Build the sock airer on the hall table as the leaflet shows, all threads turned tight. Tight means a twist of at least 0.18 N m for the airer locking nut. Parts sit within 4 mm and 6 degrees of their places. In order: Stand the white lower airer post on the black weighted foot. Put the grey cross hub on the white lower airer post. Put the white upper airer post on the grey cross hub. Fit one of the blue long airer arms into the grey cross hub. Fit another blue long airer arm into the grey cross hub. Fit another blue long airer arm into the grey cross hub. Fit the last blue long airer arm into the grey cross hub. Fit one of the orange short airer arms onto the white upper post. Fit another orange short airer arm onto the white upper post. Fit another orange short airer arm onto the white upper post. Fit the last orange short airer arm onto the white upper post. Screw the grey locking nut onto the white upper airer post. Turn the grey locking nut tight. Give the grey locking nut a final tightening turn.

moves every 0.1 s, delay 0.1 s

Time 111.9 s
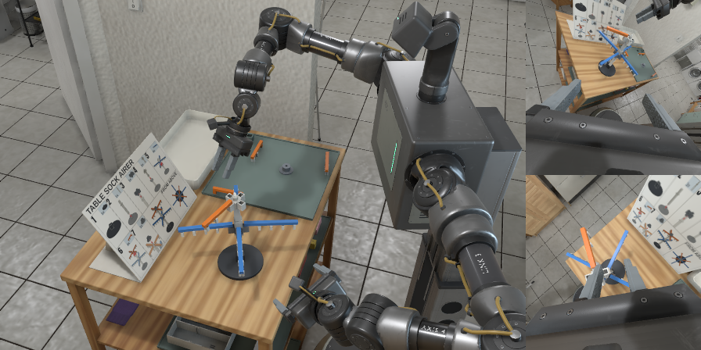C540 R468757549462587468435500576038e508683628 L518749442466552579576467555110e597690362

R496537548499519501500
R496539547500520501500
R497540545500520501500
R497540544500519502500
R497541545500519502500
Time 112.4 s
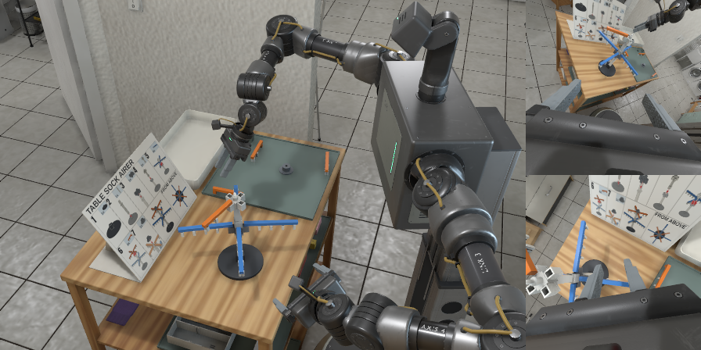C540 R465776573452586481464500593038e515695641 L518749442466552578576467555110e597690362

R498542544500518502500
R498542544500518501500e514526514
R498541543500518501500e513524511
R499541542500518502500e512522509
R500542541500518502500
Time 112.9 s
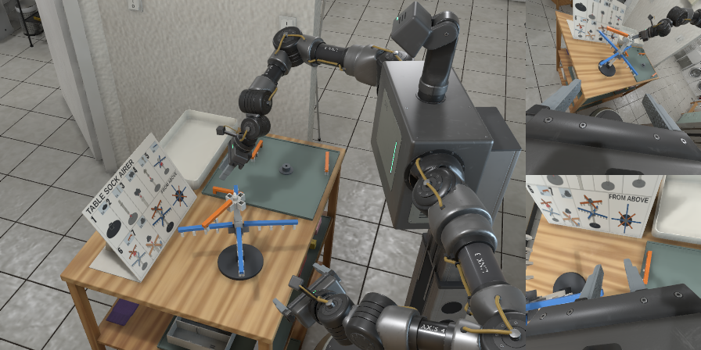C540 R464797595446584498496500600038e522708649 L518749442466552578576467555110e597690362

R500542539500517502500
R500543538500516502500
R502542535500515502500
R504539530500512501500
R504530520500508501500
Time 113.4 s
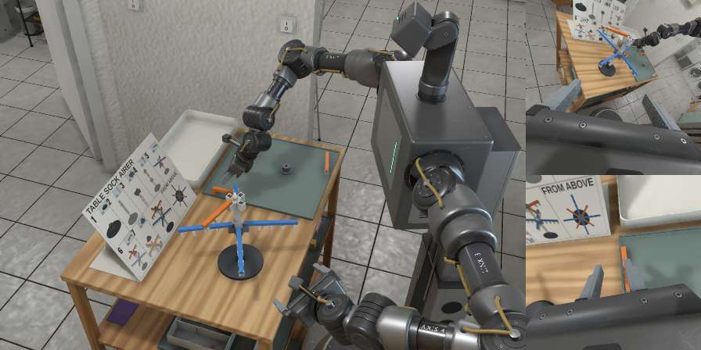C540 R464818614446583513524500597038e527720651 L518749442466552578576467555110e597690362

R504520510500504501500
R502509503
hold
R500499500500500500500
R500500500
hold
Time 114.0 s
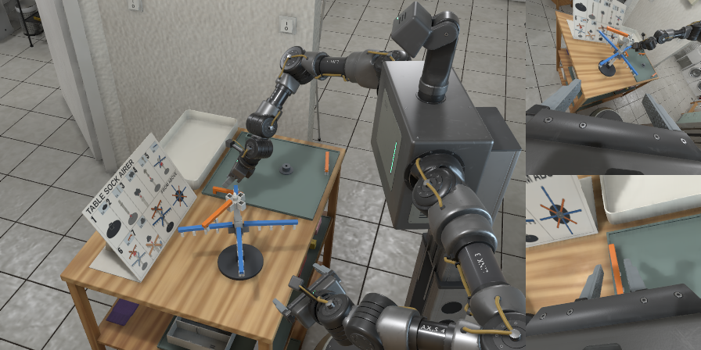C540 R465826618446583516529500596038e529726651 L518749442466552578576467555110e597690362

R499502500
R498505500
R496511501
R493519502e494510489
R492523502e493512487
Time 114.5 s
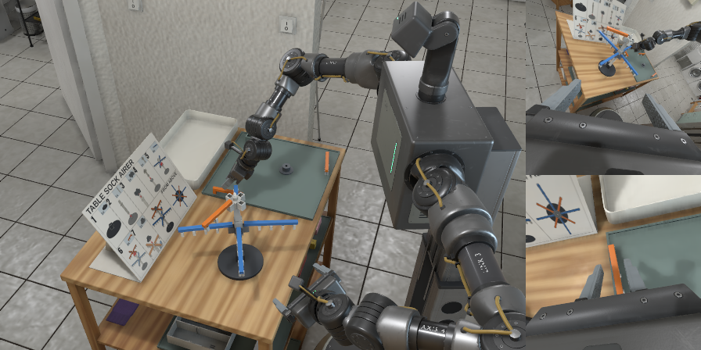C540 R464829618446583516529500596038e528727649 L518749442466552578576467555110e597690362

R492522502
R493518502
R496514502
R497508501
hold
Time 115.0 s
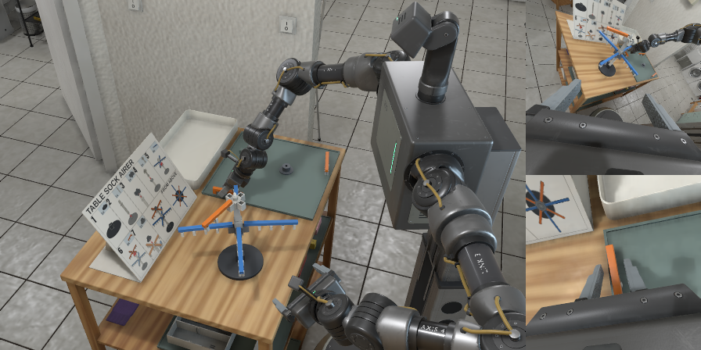C540 R461838619446583516529500596038e526733644 L518749442466552578576467555110e597690362

R500501500
hold
hold
R500500500500500500462
hold
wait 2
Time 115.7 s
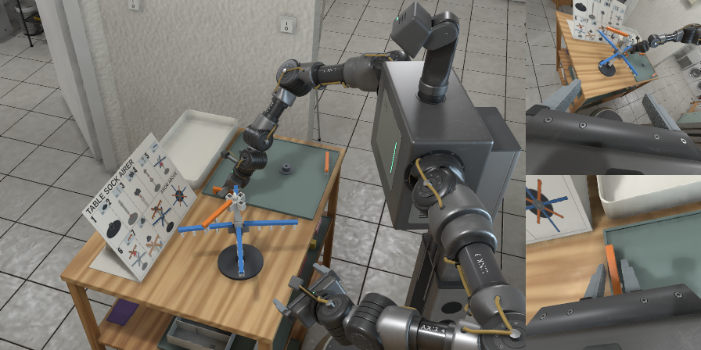C540 R460839619446583516529500596014e526734643 L518749442466552578576467555110e597690362

hold
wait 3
R500493500
R500484500500499500500
R497471499500495500500
R495460497500489500500
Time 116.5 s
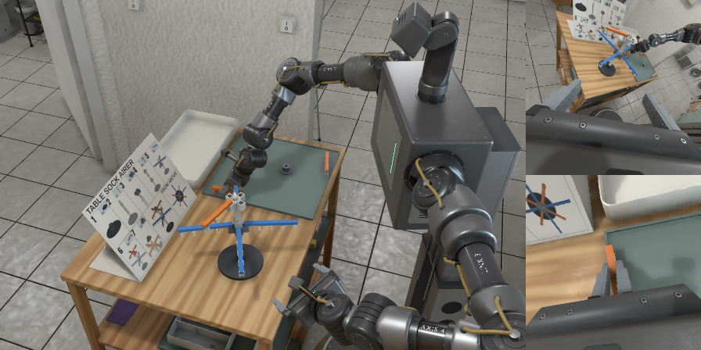C540 R460836619446583516528500596012e526732645 L518749442466552578576467555110e597691362

R497452488500484500500
R502450478500482500500e503464517
R506450470500481500500
R508451466500481499500
R510452464500482499500
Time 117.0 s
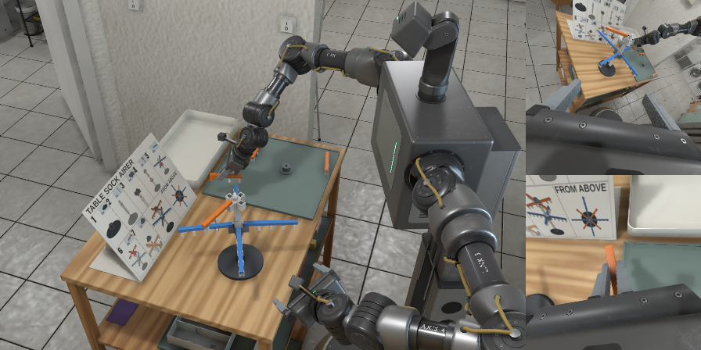C540 R460813612443582502503500600012e528716653 L518749442466552578576467555110e597690362

R510452463500483500500
R512452463500483500500
R512453463500482499500
R513454462499482499500e495471497
R513455461500482499500
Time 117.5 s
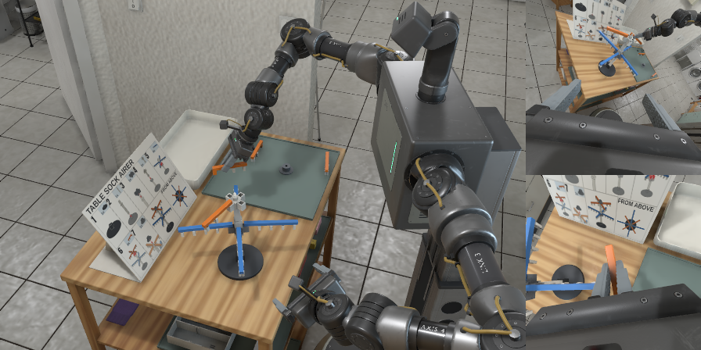C540 R466789594445582485473499596012e528703656 L518749442466552578576467555110e597690362

R514457459500482500500
R515460458500482500500
R518464456500481500500
R519469455500480499500e487478484
R520479455500480499500e485483481
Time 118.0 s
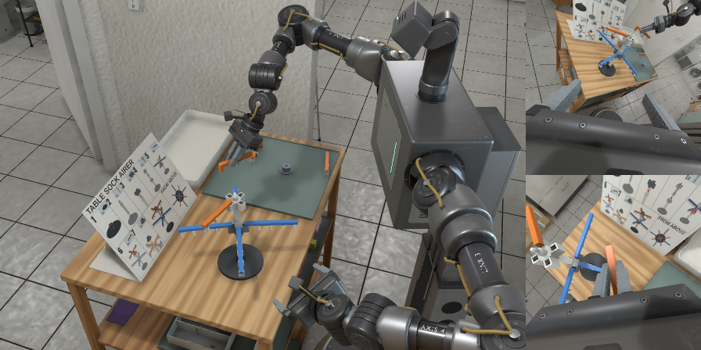C540 R474769574453582469444499583012e524691652 L518749442466552578576467555110e597690362

R519489459500483499500e486492483
R516498468499487500500e488500485
R510503480499492500500
R506504491
R502501498500498500500
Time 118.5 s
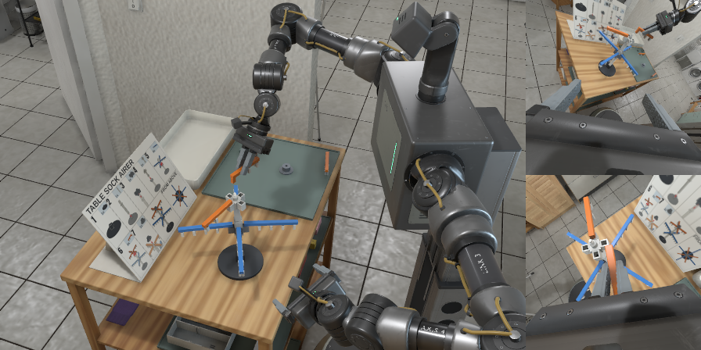C540 R482763556463583458424500566012e517687644 L518750442466552578576466555110e597690362

hold
hold
hold
R502500497
R504501494501501499500
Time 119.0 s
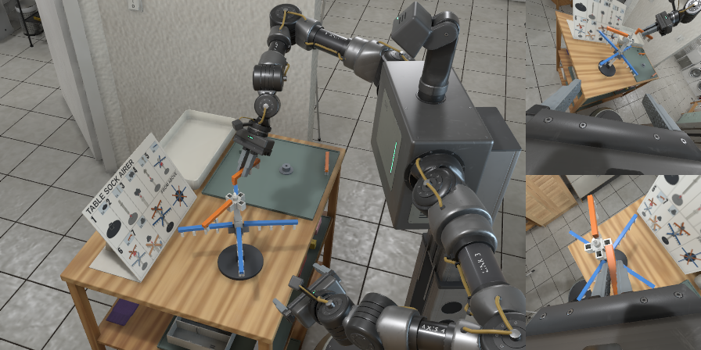C540 R483764555464583457423500564012e517687643 L518749442466552578576467555110e597690362

R508502488503501498500
R510503484504500498500
R509503484503500498500
R505503489502500498500
R503504496
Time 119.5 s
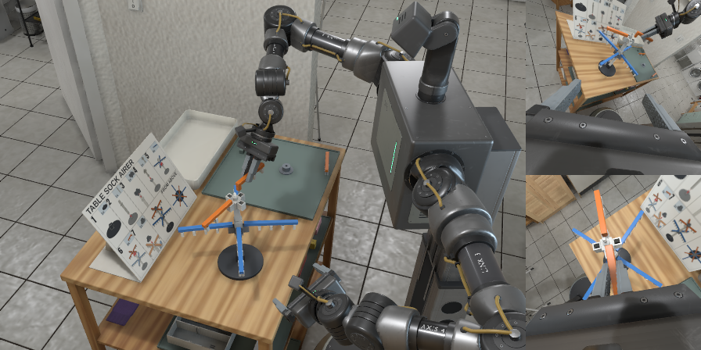C540 R486765549466585460424499565012e512685635 L518749442466552578576467555110e597690362

R501506500
R501507501
R500507501
R501507500
R501508500
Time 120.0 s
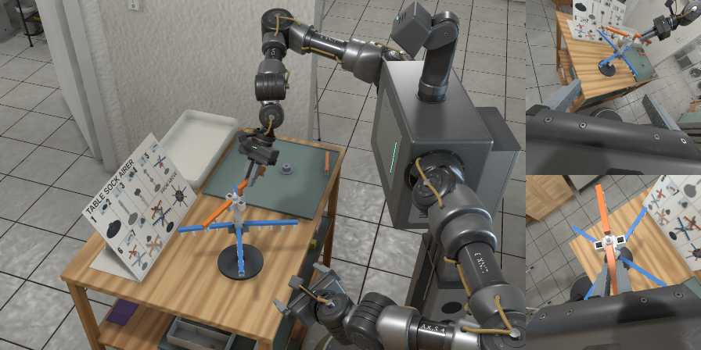C540 R487768548467586461424500565012e511686633 L518749442466552578576467555110e597690362

R501509500
R500510501
R500508502
R500506501
hold
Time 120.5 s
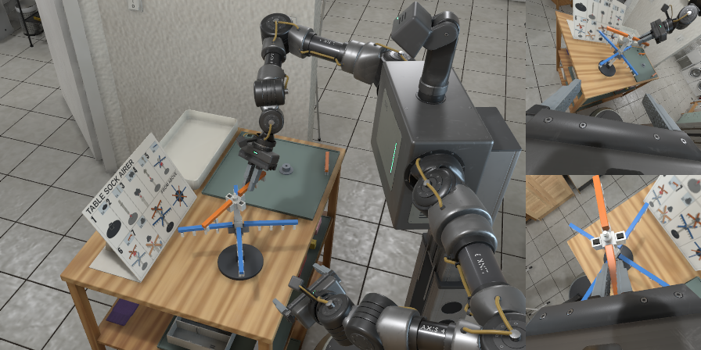C540 R487772548467586461424500565012e510690634 L518749442466552578576467555110e597690362

hold
hold
hold
R500500501500500500526
hold
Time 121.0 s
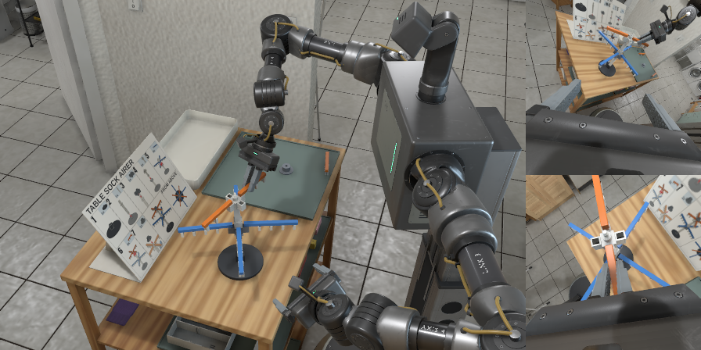C540 R487773548467586461424500565012e510691634 L518749442466552578576467555110e597690362

hold
hold
hold
hold
hold
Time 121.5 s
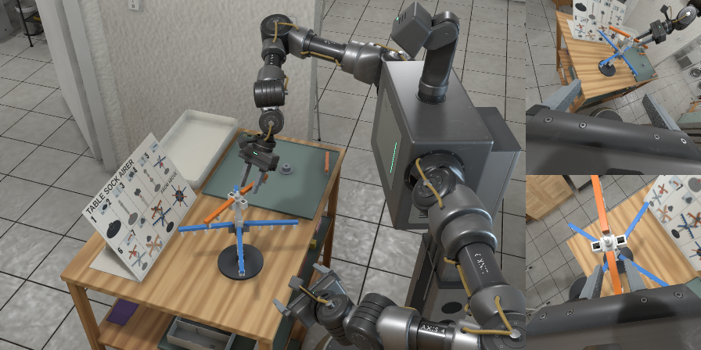C540 R487773548467586461424500565038e510691634 L518749442466552578576467555110e597690362

hold
hold
R502494502
R504486505e503484502
R510477514501499499500e510476512
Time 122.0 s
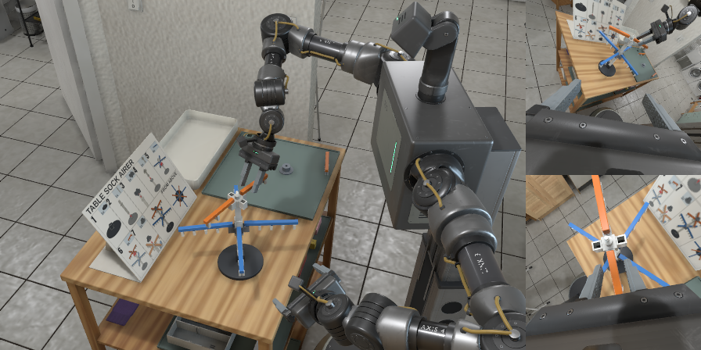C540 R487771549467586461424500565038e511691634 L518749442466552578576467555110e597690362

R515472526503498497500
R520475539506497496500
R521484549507496494500
R518497556509495493500
R512509559509495493500e531498533
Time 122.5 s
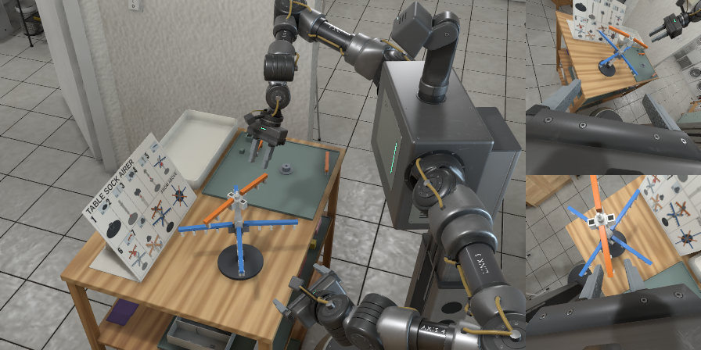C540 R496761569475591468420499560038e523679649 L518749442466552579576467555110e597690362

R508519559509495493500
R506523558509495493500
R505526556510495493500
R504527556510495494500
R503527555509496494500
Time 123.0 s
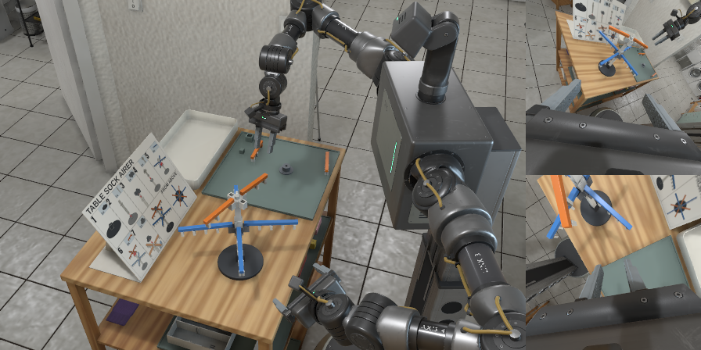C540 R499771595487597480416500554038e534682659 L518749442466552578576467555110e597690362

R503528555509496494500e512509510
R503530555510496495500e510508509
R501529553510495496500e505509504
R500529553509495495500e506514506
R500529553509496495500e506519506
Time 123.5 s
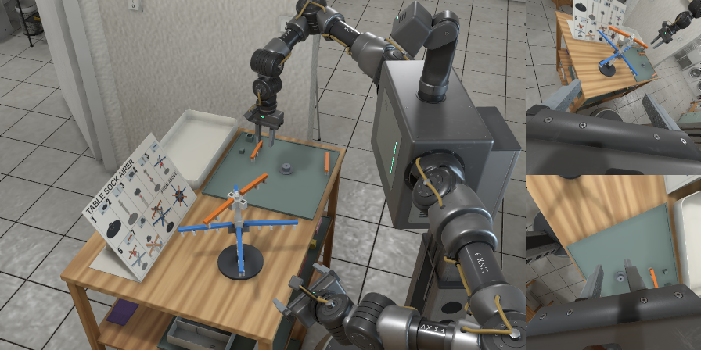C540 R500785622497600495412500547038e540688665 L518749442466552578576467555110e597690362

R500530553509496496500e504518504
R499530551509496496500
R497530551509496496500e497518498 Le500499500
R496531550509496497500
R495531548509496497500
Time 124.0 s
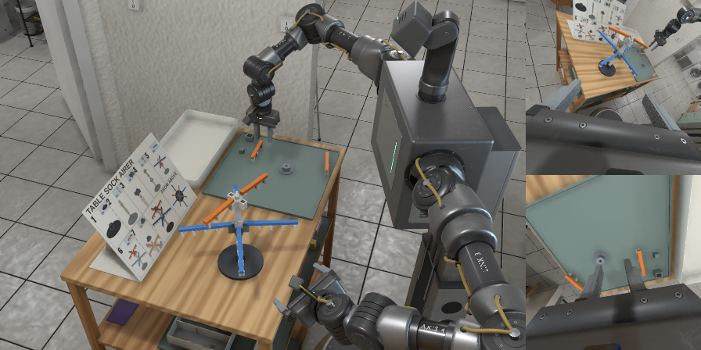C540 R499800648505599509408501540038e540696666 L518750442466552578576467555110e597690362

R493531547509496497500e493521493
R491532546508496498500
R491532546508497498500
R489531542508497498500
R489529537507497498500
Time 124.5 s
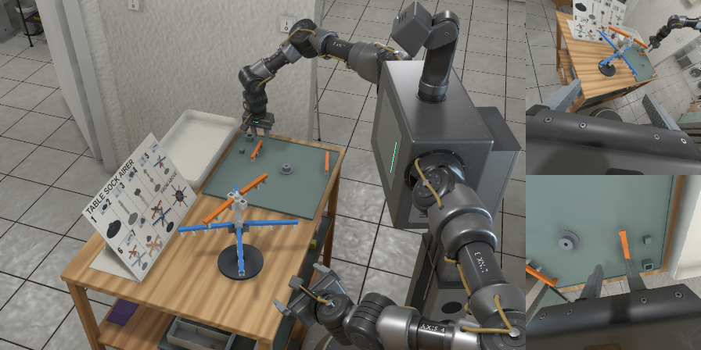C540 R496816672509597523406501535038e536707662 L518749442466552578576467555110e596690362

R490522527505497499500
R492514517
R496507508502499501500
hold
hold
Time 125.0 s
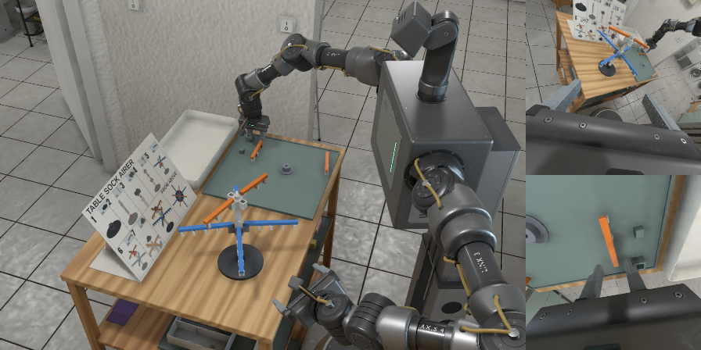C540 R493825683510595529405500532038e530717655 L518749442466552578576467555110e596690362

hold
R499500499
hold
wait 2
R500500499
hold
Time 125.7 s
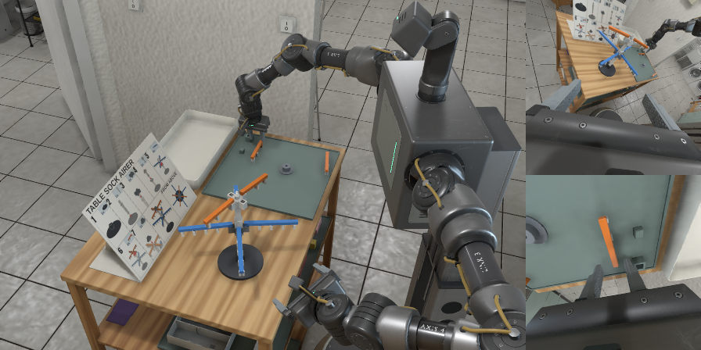C540 R492825682510595530405500531038e530717655 L518749442466552578576467555110e596690362

hold
hold
R500504501
R501509502
R502517503
R501523504
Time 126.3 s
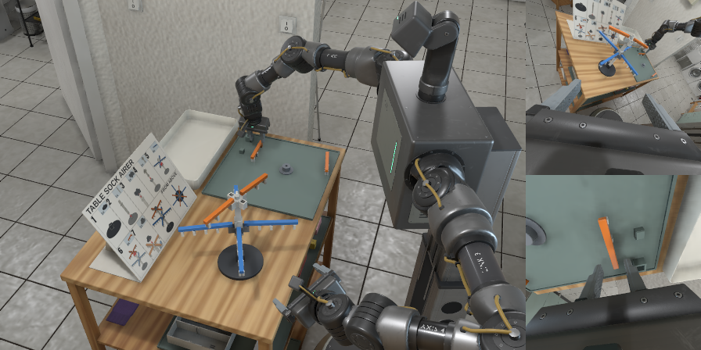C540 R493827683510595529405500532038e529718654 L518749442466552578576467555110e596690362

R501525505
R501523504
R502517503
R501512502
hold
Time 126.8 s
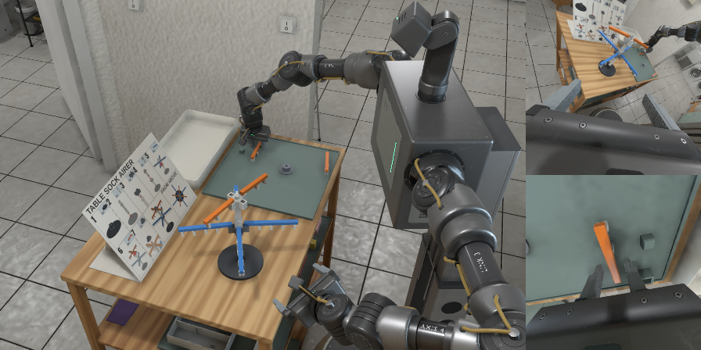C540 R493838685510595529405500532038e528728648 L518749442466552578576467555110e596690362

hold
R500500500
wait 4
R500500501
hold
hold
